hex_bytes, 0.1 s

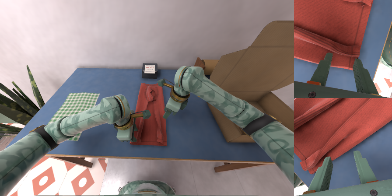R 98 402 259, -18 98 2, 45 6 89, 40. L -58 448 171, 19 98 0, -3 1 -100, 39. Base. Head 0 49. Camera 1293, 0 75 66, 100 0 0

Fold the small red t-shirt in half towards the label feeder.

7D777184F81D813741A2D800800800800800800A4B800800800800800
